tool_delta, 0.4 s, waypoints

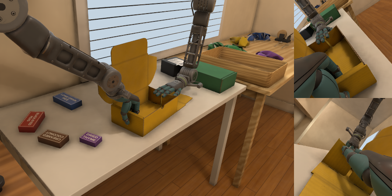R 115 538 978, -38 79 -49, -47 -62 -63, 30, tips 55 104 74, 28 143 97, 4 153 102, -17 146 96. L -44 491 766, -2 100 -5, -59 -5 -81, 5, tips 15 -35 121, 20 -55 123, 4 -57 123, -12 -59 122. Base. Camera 1271, 2 46 89, 100 -4 0

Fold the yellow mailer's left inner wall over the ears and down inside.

R501492504505500500484t500500500i503489511m500500500r497493508 L500502503499500500495t503472488i499517493m501510497r500505500 B500500500
